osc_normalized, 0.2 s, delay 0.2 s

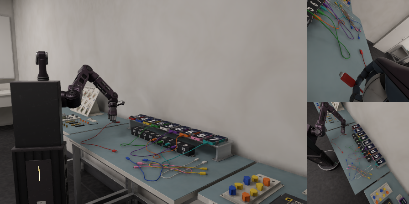R 239 -418 109, -1 2 -100, -100 3 1, 0, tips 15 31 90, 16 43 92, 6 38 53, -9 35 47, -18 35 42. Base. Camera -1563 -388 569, 97 -17 -17, -17 -99 1

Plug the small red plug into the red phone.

[-0.009, 0.002, 0.003, 0.000, 0.000, 0.000, 0.99, 0.000, 0.000, 0.000, 0.000, 0.000, 0.000, 0.000, 0.000, 0.000, 0.000, 0.000, 0.000, 0.000, 0.000, 0.000, 0.023, 0.049, 0.026]
